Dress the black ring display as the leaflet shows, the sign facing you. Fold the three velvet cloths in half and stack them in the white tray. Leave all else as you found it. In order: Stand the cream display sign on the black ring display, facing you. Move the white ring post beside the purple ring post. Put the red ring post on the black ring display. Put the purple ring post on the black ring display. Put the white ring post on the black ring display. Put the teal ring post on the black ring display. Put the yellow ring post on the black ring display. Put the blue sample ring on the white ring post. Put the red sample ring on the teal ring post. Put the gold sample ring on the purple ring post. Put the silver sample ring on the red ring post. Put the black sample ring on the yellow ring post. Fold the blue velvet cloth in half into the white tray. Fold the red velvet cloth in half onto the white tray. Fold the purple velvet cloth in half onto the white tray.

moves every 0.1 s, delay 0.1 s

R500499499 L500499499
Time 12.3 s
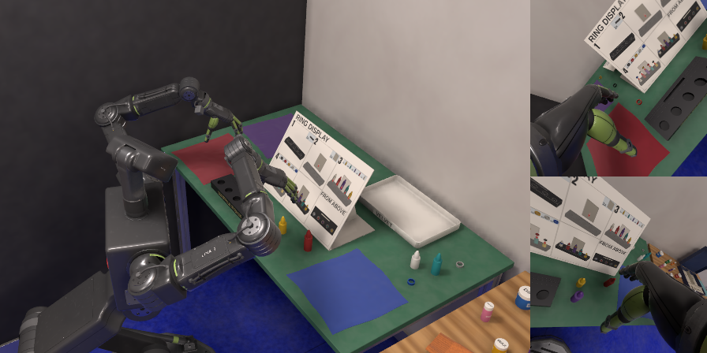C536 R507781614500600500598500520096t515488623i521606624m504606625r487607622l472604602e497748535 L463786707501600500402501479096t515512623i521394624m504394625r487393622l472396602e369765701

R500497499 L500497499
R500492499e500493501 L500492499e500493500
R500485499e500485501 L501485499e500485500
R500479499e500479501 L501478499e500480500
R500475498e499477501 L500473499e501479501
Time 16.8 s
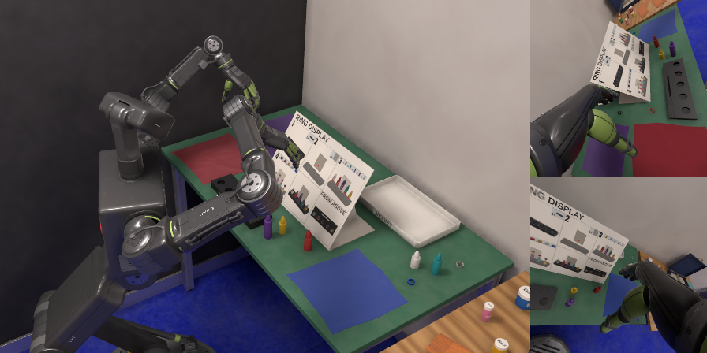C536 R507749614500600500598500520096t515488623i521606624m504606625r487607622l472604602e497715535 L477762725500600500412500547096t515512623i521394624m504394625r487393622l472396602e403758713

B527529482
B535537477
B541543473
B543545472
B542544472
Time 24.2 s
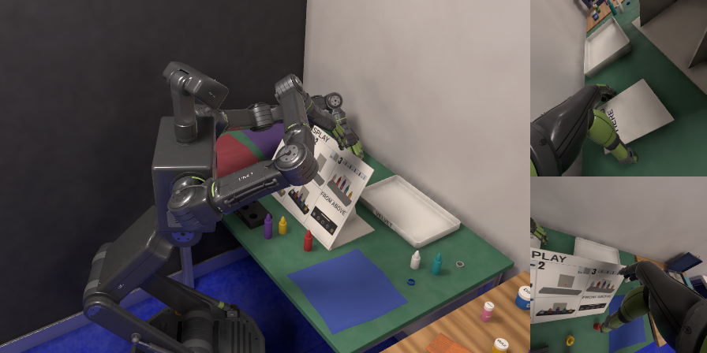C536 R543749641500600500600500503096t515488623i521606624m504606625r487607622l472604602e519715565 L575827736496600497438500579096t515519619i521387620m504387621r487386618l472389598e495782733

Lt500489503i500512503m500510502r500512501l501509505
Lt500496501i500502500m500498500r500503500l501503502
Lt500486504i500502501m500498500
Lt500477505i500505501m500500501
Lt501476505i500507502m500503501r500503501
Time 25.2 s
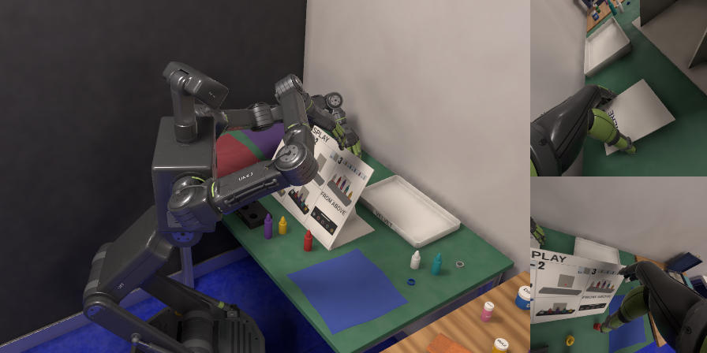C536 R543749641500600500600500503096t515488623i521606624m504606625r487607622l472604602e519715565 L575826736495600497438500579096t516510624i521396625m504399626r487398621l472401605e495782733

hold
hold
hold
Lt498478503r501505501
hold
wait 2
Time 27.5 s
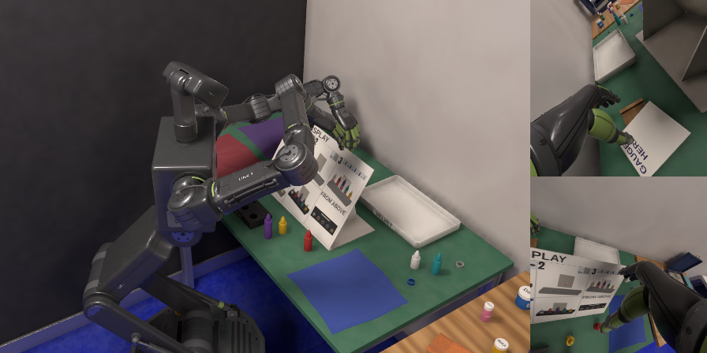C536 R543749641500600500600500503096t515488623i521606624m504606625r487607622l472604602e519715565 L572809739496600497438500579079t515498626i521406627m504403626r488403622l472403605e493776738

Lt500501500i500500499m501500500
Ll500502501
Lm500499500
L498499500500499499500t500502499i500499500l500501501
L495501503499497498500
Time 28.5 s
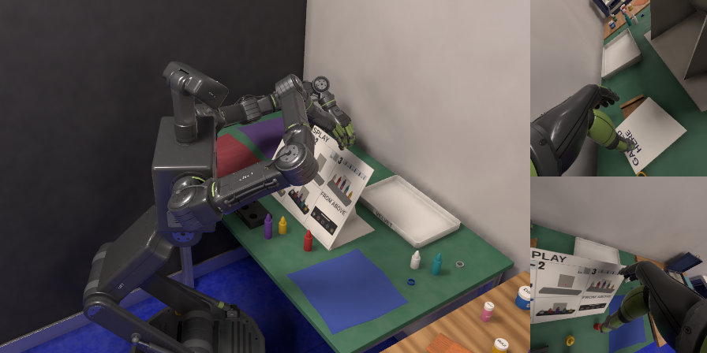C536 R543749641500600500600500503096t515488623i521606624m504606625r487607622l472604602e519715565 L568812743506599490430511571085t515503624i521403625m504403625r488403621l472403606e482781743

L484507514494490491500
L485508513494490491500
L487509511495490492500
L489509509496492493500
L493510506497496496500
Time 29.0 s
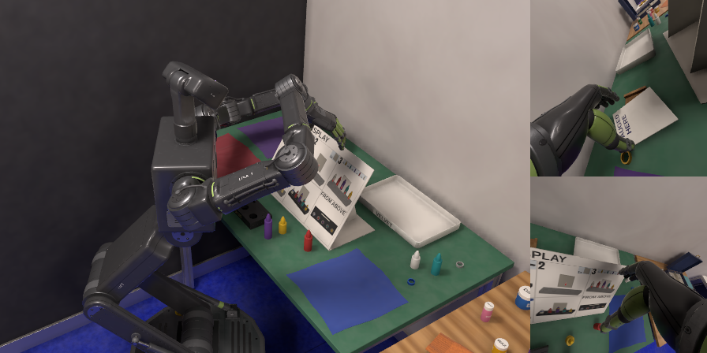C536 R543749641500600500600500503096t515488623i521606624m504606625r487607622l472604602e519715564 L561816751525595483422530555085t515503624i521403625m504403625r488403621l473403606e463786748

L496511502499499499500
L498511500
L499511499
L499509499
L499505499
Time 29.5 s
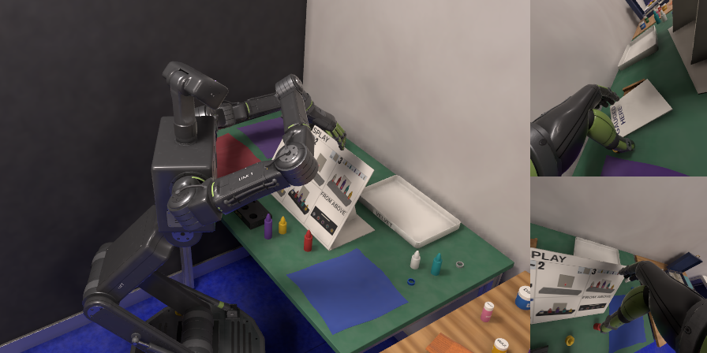C536 R543749641500600500600500503096t515488623i521606624m504606625r487607622l472604602e519715564 L560823753529594481421534551085t515503624i521403625m504403625r488403621l473403606e460789747

hold
Lt500501500
L499504499t500502500
hold
L499504498
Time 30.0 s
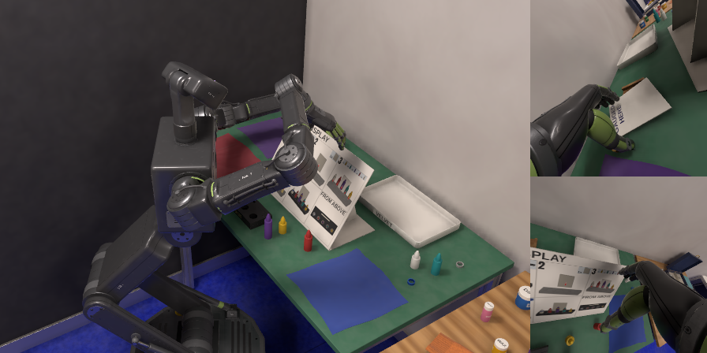C536 R543749641500600500600500503096t515488623i521606624m504606625r487607622l472604602e519715565 L560823753529594482421534551084t515502624i521403625m504403625r488403621l473403606e460789747

L500503498
L501502498t500503500
L502501497
L503500496
L505500495
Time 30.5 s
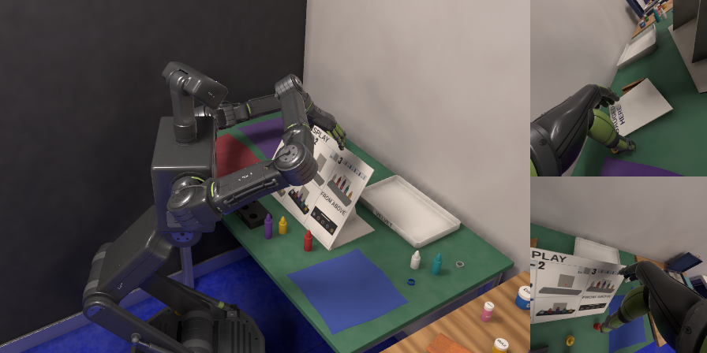C536 R543749641500600500600500503096t515488623i521606624m504606625r487607622l472604602e519715565 L561823752528594482421534551087t515505624i521403625m504403625r488403621l473403606e461789747

L507500494
L508500494t499496501
L508500494t499495501
L508500494t499494501
L508500494t500493501
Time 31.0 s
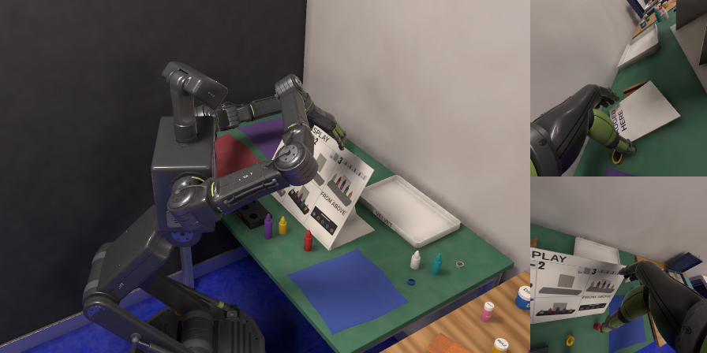C536 R543749641500600500600500503096t515488623i521606624m504606625r487607622l472604602e519715564 L564823750528594482421534551090t515508624i521403625m504403625r488403621l473403606e464790746

L507500494t500493501
L507500494t500493501
L506500494
L504500495
hold
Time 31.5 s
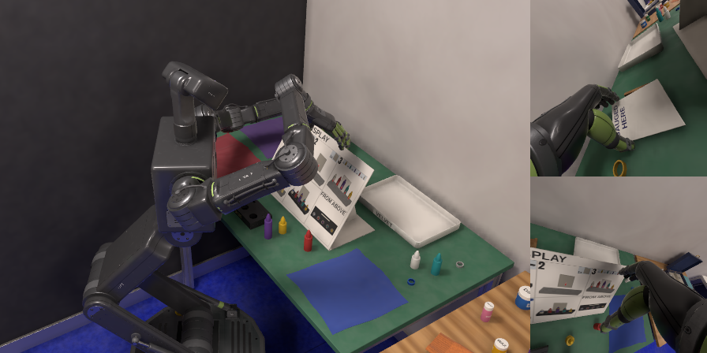C536 R543749641500600500600500503096t515488623i521606624m504606625r487607622l472604602e519715564 L568823748528594482421534551086t515504624i521403625m504403625r488403621l473403606e468791744

hold
L501500498
L503500497
L503500496
L503500496
hold
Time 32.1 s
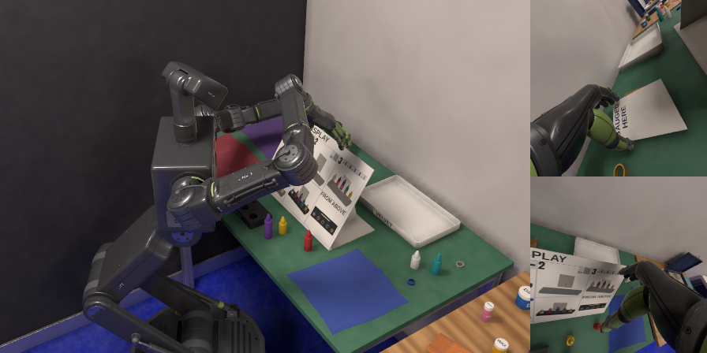C536 R543749641500600500600500503096t515488623i521606624m504606625r487607622l472604602e519715564 L569823748528594482421534551086t515504624i521403625m504403625r488403621l473403606e469791744

Lt501496501
hold
hold
L499495499t500499500i500512500m500512500r500513500l500511503
L498490499t500501500l500511503
L497484500i500511500m500512500r500512500l500513502
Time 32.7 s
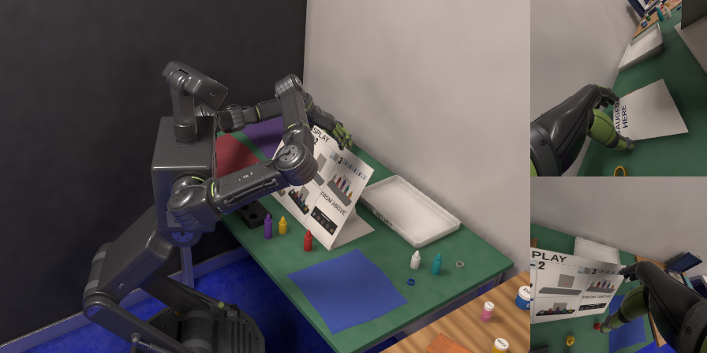C536 R543749641500600500600500503096t515488623i521606624m504606625r487607622l472604602e519715564 L570823747528594482421534551081t515502625i521406626m504406626r488406621l473406607e469791744

L495482500500499500500i500511500m500512500r500512500l499507499
L496484500500495503500t500498500i500501500m500500499r500504500l499501498e493488508
L497487499500490507500t501489501i500502500m500500499r500503500l500500499e493487508
L498490498499488509500t500491500i500505500m500505500r500503500l500503500
L498494498499487509500t500491500i500505500m500505501r500504500
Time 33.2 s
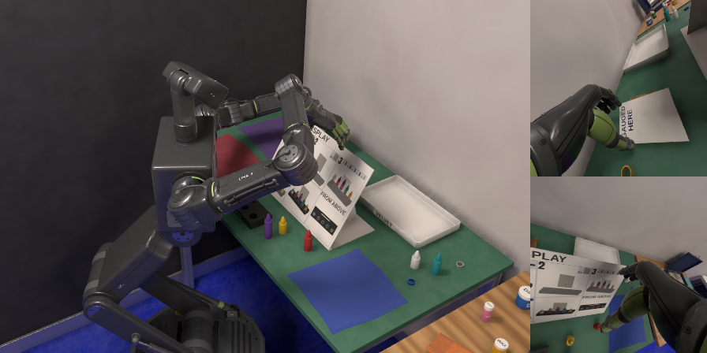C536 R543749641500600500600500503096t515488623i521606624m504606625r487607622l472604602e519715564 L568815748525595483416530545067t515500625i521419626m504418625r488421621l472419609e466786747

L498495498500487509500t500493499i500505500m500505500
L498494498500487509500t500491500m500503500
L498494498500487509500t500490500m500502500
L498494498500487510500t500496500i500503500m500502500
L498494498499487510500t501489498i500507499m500504499
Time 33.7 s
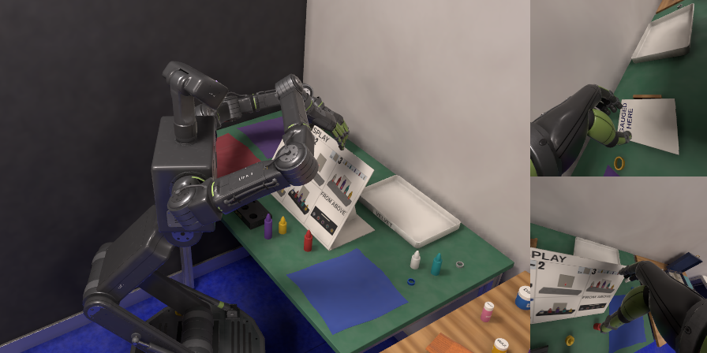C536 R543749641500600500600500503096t515488623i521606624m504606625r487607622l472604602e519715564 L567813747512598487404514523045t515486625i521426626m504425625r488425621l472423609e466781749

L498495498499487509500t500497500i500501500m500501500
L498495498500487509500i500497500m500499500
L498495497500487509500
L499495497499487509500
L498495498499487510500
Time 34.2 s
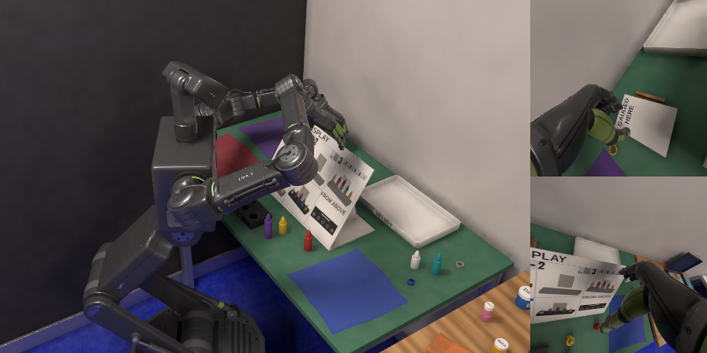C536 R543749641500600500600500503096t515488623i521606624m504606625r487607622l472604602e519715564 L566812747497599486400497498040t515481625i521426625m504426625r488425621l472423609e469779749

L498495499500487510500
L498495498500487510500
L498495498500488509500
L498495498500488509500
L498495498500487510500
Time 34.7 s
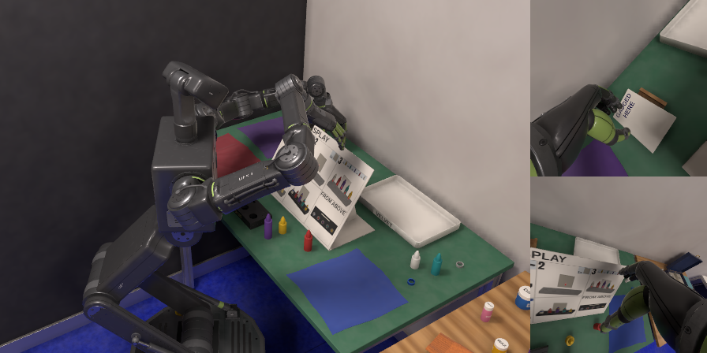C536 R543749641500600500600500503096t515488623i521606624m504606625r487607622l472604602e519715564 L565810746483597482406479475040t515481625i521426625m504426625r488425621l472423609e477778747

L498495498500487510500
L498495498499487509500
L498496499499487509500
L498496499500487510500
L498495498500488509500
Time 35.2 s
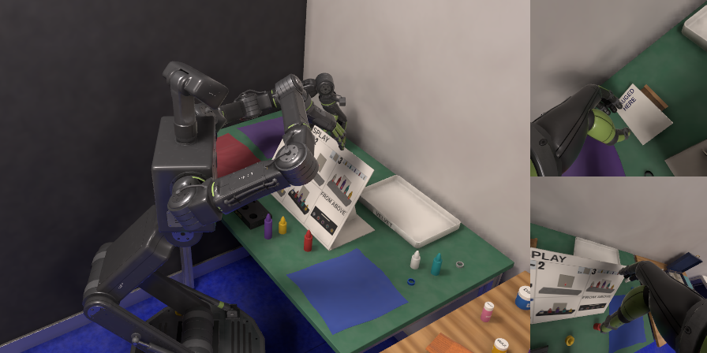C536 R543749641500600500600500503096t515488623i521606624m504606625r487607622l472604602e519715564 L564808746471592475420463454040t515481625i521426625m504426625r488425621l472423609e485776743

L498496499500490507500
L498497499500493505500
L498497499500496503500
hold
hold
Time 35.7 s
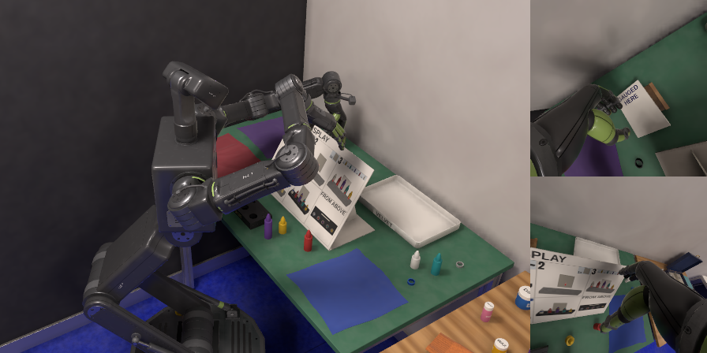C536 R543749641500600500600500503096t515488623i521606624m504606625r487607622l472604602e519715565 L563807745465588469433453442040t515481625i521426625m504426625r488425621l472423609e490774740

hold
B503503499
B511513497
B520523495
B525529494
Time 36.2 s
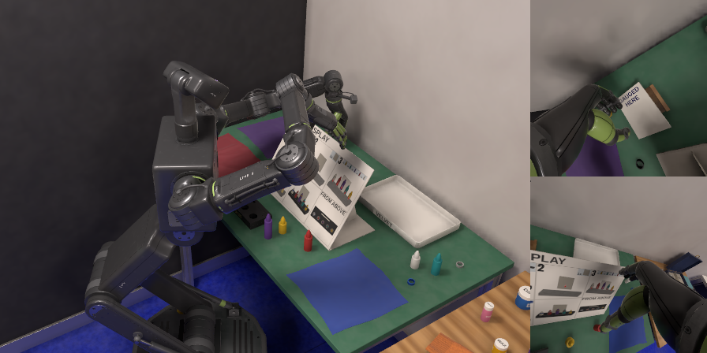C536 R545749643500600500600500503096t515488623i521606624m504606625r487607622l472604602e521715566 L565806747465589470433454442040t515481625i521426625m504426625r488425621l472423609e493774742

B522526495
B513516497
hold
hold
hold
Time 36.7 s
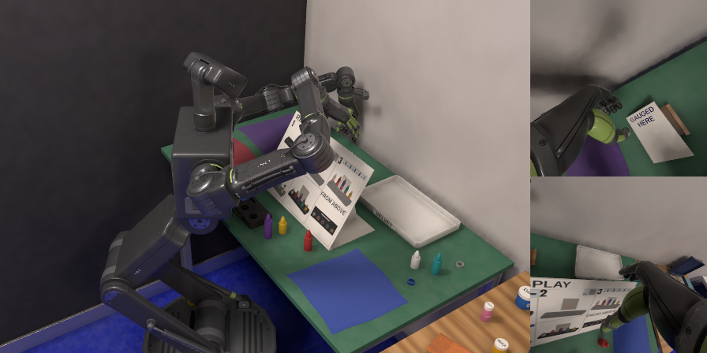C536 R554750653500600500600500502096t515488623i521606624m504606625r487607622l472604602e528715575 L576807756464588470433453443040t515481625i521426625m504426625r488425621l472423609e502774752

hold
hold
hold
hold
hold
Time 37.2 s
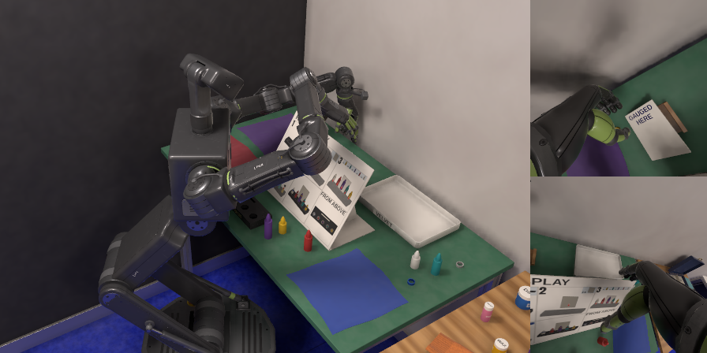C536 R554750653500600500600500501096t515488623i521606624m504606625r487607622l472604602e528715576 L575807756464588470433453443040t515481625i521426625m504426625r488425621l472423609e503774751

hold
Lt500501500i500501500m500501500r500501500l500501500
Lt497516499i501504501m499504501r498504501l499508500
Li502509498m500508497r498508498
Li501509498m500508497r499508498l500508500
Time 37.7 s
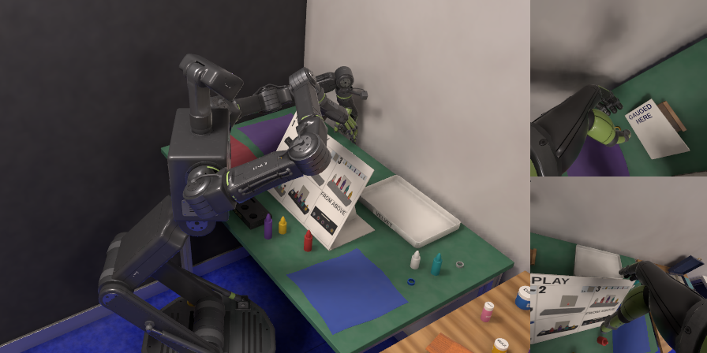C536 R554749652500600500600500501096t515488623i521606624m504606625r487607622l472604602e528715576 L575807755464588470432453443046t514489625i521428626m504428626r487427622l472428609e502774751

Li500509498m500508497r500508498l500508499
Li500508497m500507497r501508497l500508499
Li500508497m500507497r501508497l501507499
Li499507497m501507497r501508497l502507498
Li499505499m501506498r501507498l502507498
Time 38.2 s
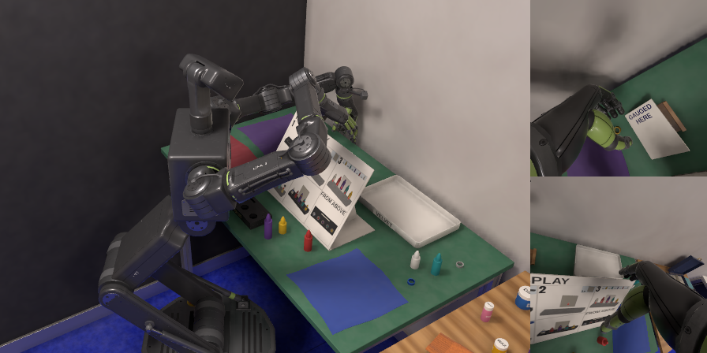C536 R554749652500600500600500501096t515488623i521606624m504606625r487607622l472604602e528715575 L575807755464588470432453443040t512497624i522443621m504441620r487441617l472440608e502774751

Li499505499m500506498r501506498l502507498
Li500505499m500505498r501506497l502506497
Li500506498m500505498r501506497l503506497
Li500506498m500505498r501506498l503506497
Lt500503500i499506498m500505498r501507496l503506497
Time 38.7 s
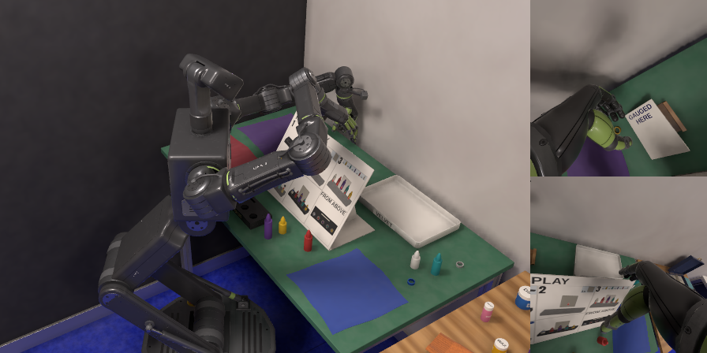C536 R554749652500600500600500501096t515488623i521606624m504606625r487607622l472604602e528715575 L575807755464588470432453443031t512497624i521451619m504450617r488451613l476450604e502774751

Lt499502501i499506497m500505498r501507495l503506497
Lt498508500m501505498r501506495l502505496
Lt498510499r501506495l502505496
Lt499511498r501506495l502505496
Lt499510498r502505495l502505496
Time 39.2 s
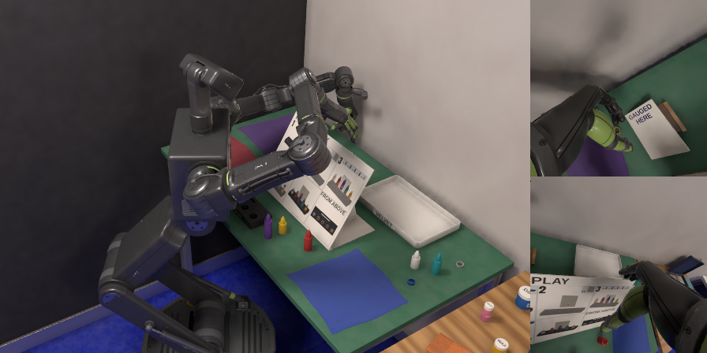C536 R554749652500600500600500501096t515488623i521606624m504606625r487607622l472604602e528715576 L575807755464588470432453443034t510506624i520459615m505457614r490461606l479460598e502774751

Lt499509497r501505494l502505496
Lt499510496r500505494l503504495
Lt498512494r500505494l503504495
Lr500505494l503504495
Lt499506497r500504494l503504495
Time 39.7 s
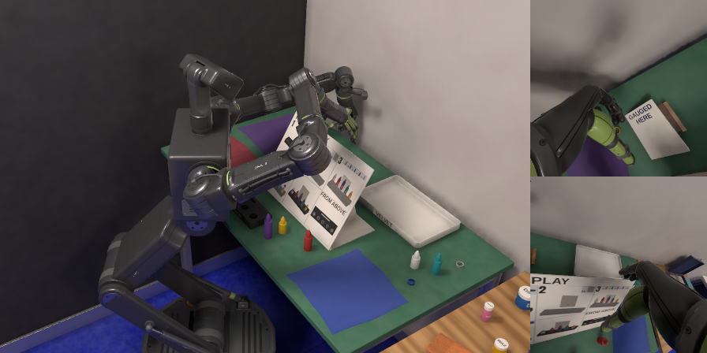C536 R554749652500600500600500501096t515488623i521606624m504606625r487607622l472604602e528715576 L575807755464588470432453443050t508523618i520459615m505457614r491470597l481467591e502774751

Lr500504494l503503495
Lr500504494l503503495
Li500498502m501497503r500504494l503502495
Lr500503494l503501496
Li500498502m501497503r500502495l503501497
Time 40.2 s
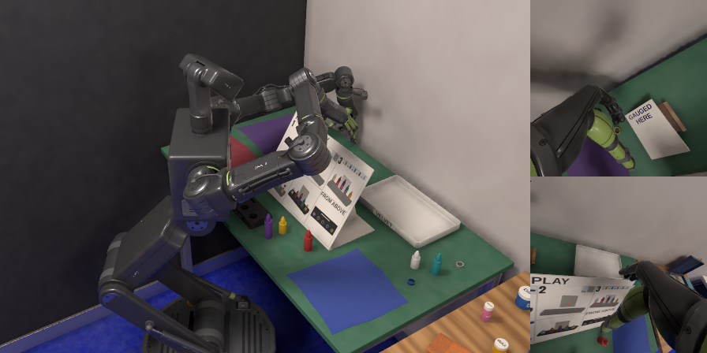C536 R554749652500600500600500501096t515488623i521606624m504606625r487607622l472604602e528715576 L575807755464588470432453443054t508526617i520458616m506456616r492476588l482473583e502774751

Li500498502m500498503l503500497
Li500498502r500500497l503500497
Li500498502m500499502
Li500498502m500499501r500499498l503499497
Li500497502r500499498
Lm499500500r499500498l503499497
Lr499500497l502500497
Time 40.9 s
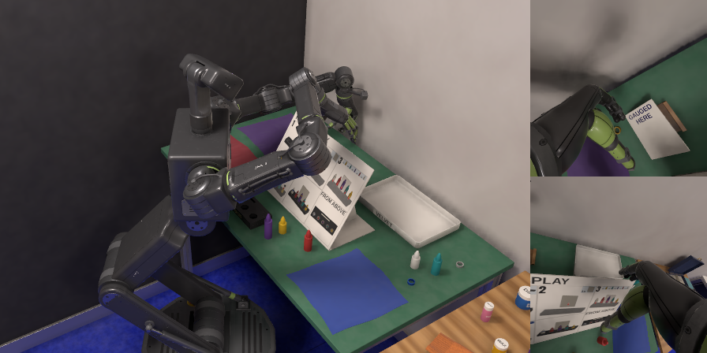C536 R554749652500600500600500501096t515488623i521606624m504606625r487607622l472604602e528715575 L575807755464588470432453443058t508526617i520454621m506452620r493477582l482473577e502774751

hold
Lr500499498l502500497
Lm499500500r500499498
L500499498r500499498l502499498
L503504495499499500500r499499498l502499498
L508510491r499499498l502499498
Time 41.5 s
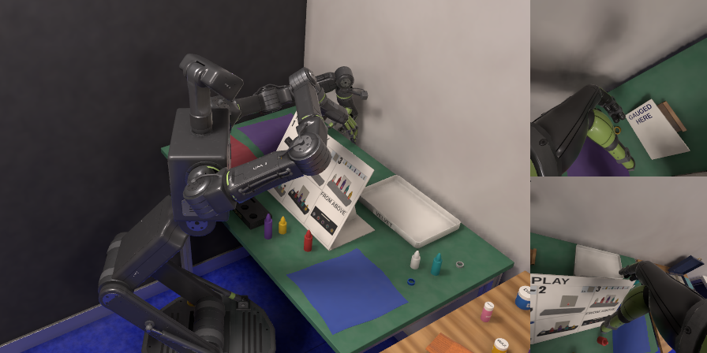C536 R554749652500600500600500501096t515488623i521606624m504606625r487607622l472604602e528715575 L575807755464588470432453443058t508526616i520453621m505452620r492476578l482473573e503774751

L513516487498498499500r499499498l501499498
L516521484496497499500r500499498l501499498
L515522484496497499500r500499498l501499498
L512520487497498499500r500499498l501499497
L507517491r499499498
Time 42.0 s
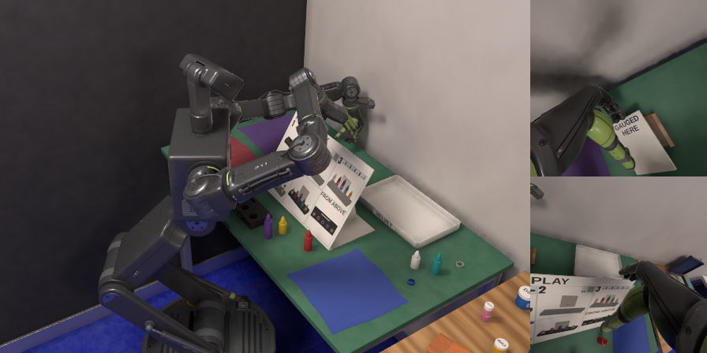C536 R554749652500600500600500501096t515488623i521606624m504606625r487607622l472604602e528715575 L582816749466587463434450443059t508526616i520453621m504452620r492475575l482472569e508778746

L504514494r499499498l501499497
L501512497r499499498
L499511499r500499498l501499498
L499509499r500499498l501499498
L499506499r500499498l501499498
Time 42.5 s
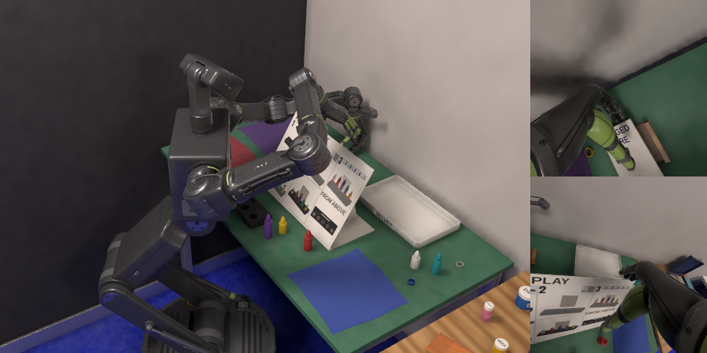C536 R554749652500600500600500501096t515488623i521606624m504606625r487607622l472604602e528715576 L585825746467586462435450443059t508526616i520453621m504452620r492473572l482470565e509781743

Lr499499498l500499498
Lr499499498l500499498
Ll500499498
Lr500499498l500499498
L499499499r500498498l500499498
L499500499l500499498
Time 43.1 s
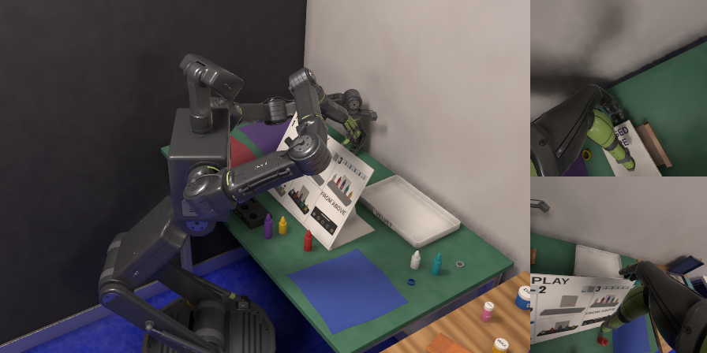C536 R554749652500600500600500501096t515488623i521606624m504606625r487607622l472604602e528715576 L585827746467586462434450443059t508526616i520453621m504452620r491472568l481468561e509782743

L499502499r500498498l500499498
L499502499l500499498
L499502499r500499498l500499498
L499501499r499499498l500499498
Lr499498498l500498498
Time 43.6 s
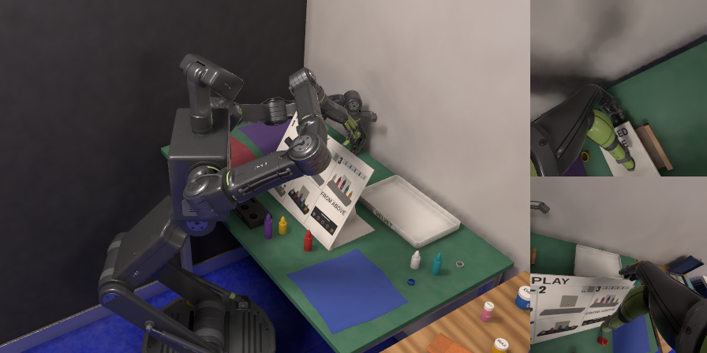C536 R554749652500600500600500501096t515488623i521606624m504606625r487607622l472604602e528715576 L585828746467586462434450443058t508526616i520453621m504453620r491469565l480466558e509782743

Lm500498500
Lm500497501r500498499l500498499
Lr500498498l500499499
L497499497m500496503l500499499
L496499496r500498498l500499499
L494500494m500497503l500499499
L492501492r499498498
L491501492m500500501
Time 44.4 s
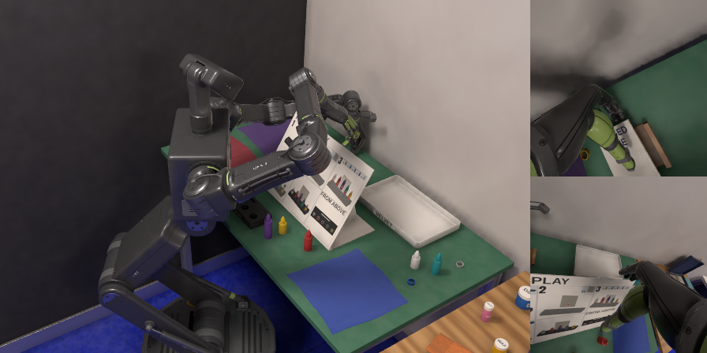C536 R554749652500600500600500501096t515488623i521606624m504606625r487607622l472604602e528715576 L584828745467587462434451443060t508526616i520453621m505450621r491465561l479463555e508783743

L491501493r499498499
L492500494r500498499
L494500495
L496500496
hold
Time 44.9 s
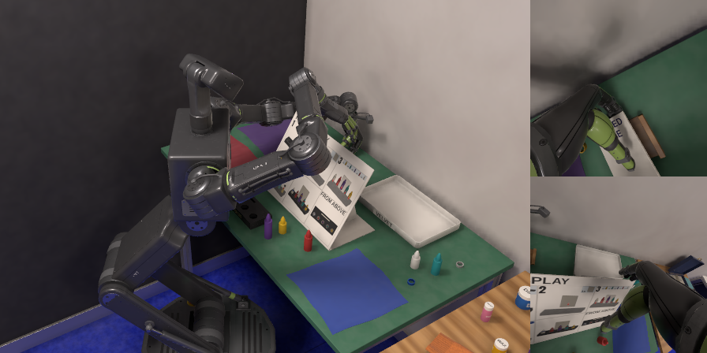C536 R554749652500600500600500501096t515488623i521606624m504606625r487607622l472604602e528715576 L581828743467587463434451443059t508526616i520453621m505451621r490463559l479462555e505784745

hold
hold
L498498498
L497497497m500500501
L497494497
L497491498
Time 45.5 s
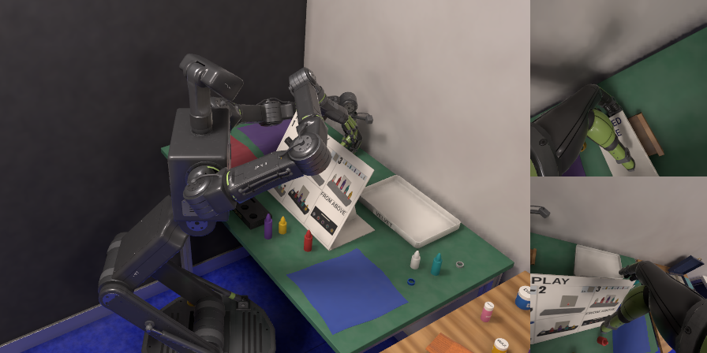C536 R554749652500600500600500501096t515488623i521606624m504606625r487607622l472604602e528715576 L581828742467587462434450443060t508526616i520453621m505451622r490462559l479462554e504785746

L497489498i501500500
L497489498
L497490498i501501501
L497490497
L497490497i499502500
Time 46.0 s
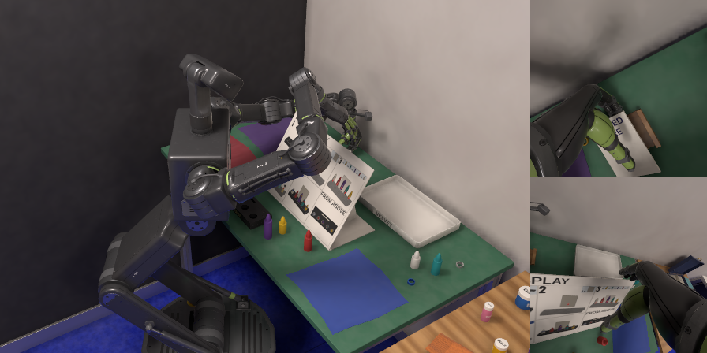C536 R554749652500600500600500501096t515488623i521606624m504606625r487607622l472604602e528715576 L579823741467586462434450443060t508526616i521452622m505451622r490462559l479462554e503784747

L497491497i499502499
L497491497i499498500
L497491496i499496501
L496491496
L496491497i500498500
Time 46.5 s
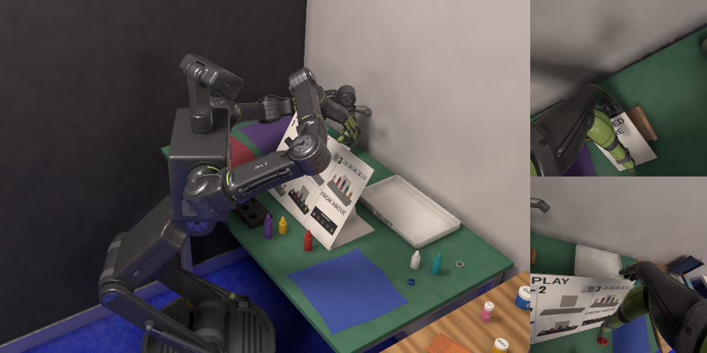C536 R554749652500600500600500501096t515488623i521606624m504606625r487607622l472604602e528715576 L578819740467587462434450443060t508526616i520451622m505451622r490462559l479462554e503783747

L496491497i501502499
L496491496
L496492497i500503499
L497494498
Li500502499
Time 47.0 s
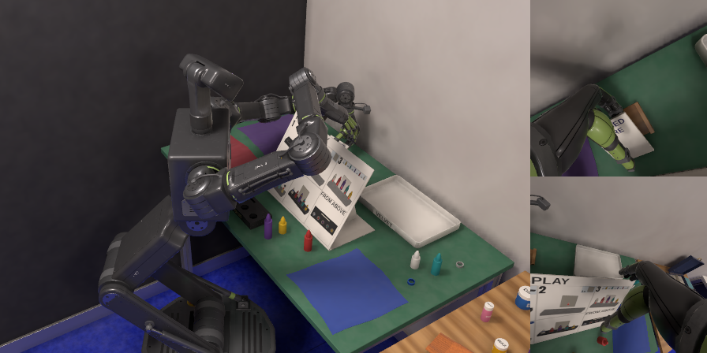C536 R554749652500600500600500501096t515488623i521606624m504606625r487607622l472604602e528715576 L577815739467587462434450443060t508526616i521451622m505451623r490462559l479462554e502782748

L499498498i500502499
Li500502498
Li500502498
hold
Li501500501
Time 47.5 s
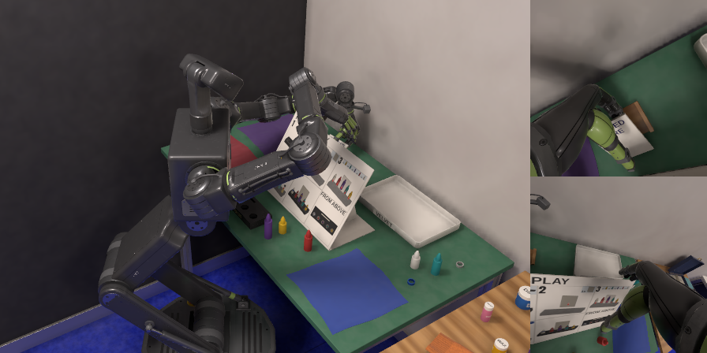C536 R554749652500600500600500501096t515488623i521606624m504606625r487607622l472604602e528715576 L576815739467586462435450443059t508526616i520454620m505451623r490462559l479462554e502782748

L499498499
L498497498i500500501
L496494498i499499501
L494492497500501500500
L493491496501501500500
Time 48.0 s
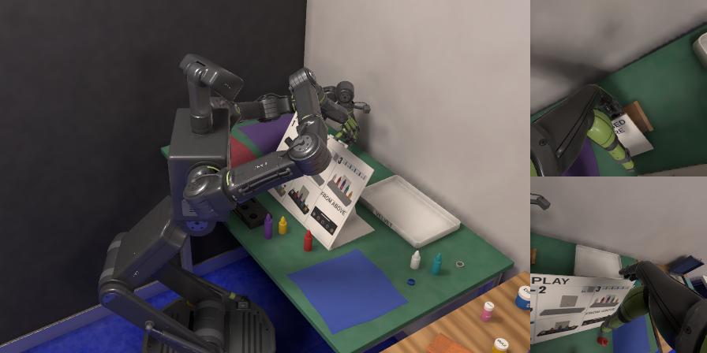C536 R554749652500600500600500501096t515488623i521606624m504606625r487607622l472604602e528715576 L576814738467586462434450443060t508526616i521453622m505451623r490462559l479462554e502782749

L493491495501501501500i499500499
L494491495501501501500
L494491495502501500500i500501499
L493491494502501499500e496496505
L493492494502501498500i501501500
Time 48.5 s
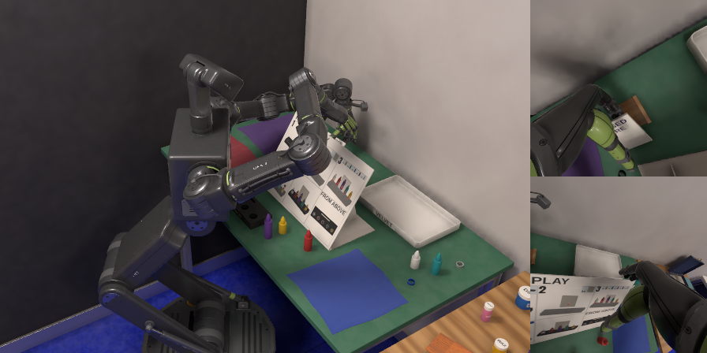C536 R554749652500600500600500501096t515488623i521606624m504606625r487607622l472604602e528715576 L573810736466587465434451443060t508526616i520452621m505451623r490462559l479462554e501781750

L493491494502501498500
L492492493502500499500
L493492493502500498500e495495505
L493493493e493493507
L492493493501500498500e493493507
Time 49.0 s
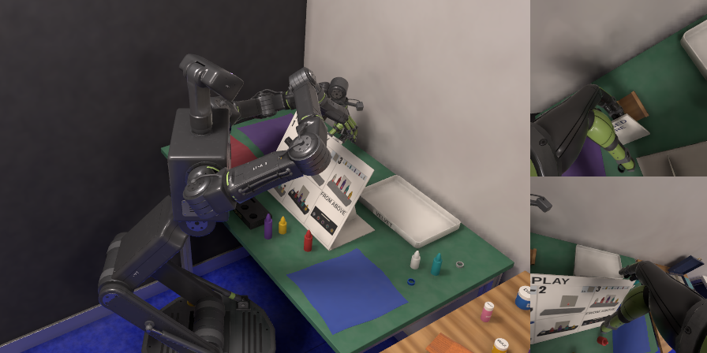C536 R554749652500600500600500501096t515488623i521606624m504606625r487607622l472604602e528715576 L569807733468590469432456442060t508526616i521452621m505451623r490462559l479462554e498779752

L492493493502500497500
L491493493503500497500
L491494492503500497500
L492495493502500497500
L494495494502500498500
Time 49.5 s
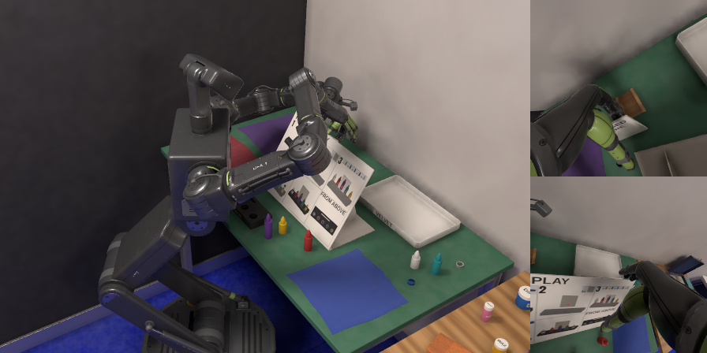C536 R554749652500600500600500501096t515488623i521606624m504606625r487607622l472604602e528715576 L565804730473592473429461440060t508526616i521453621m505451623r490462559l479462554e495777755

L495496496501500499500
hold
hold
hold
hold
Lt501495502i500495502m500492503
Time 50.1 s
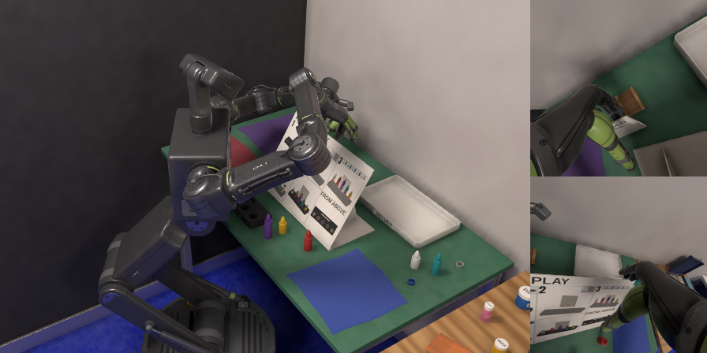C536 R554749652500600500600500501096t515488623i521606624m504606625r487607622l472604602e528715576 L564803729475593474429464440060t508526616i521453621m505451623r490462559l479462554e493777756

Lt502486506m499493503
Lt502490505i500495502
Lt502487505
Lt503480505i500498501
Lt503479505
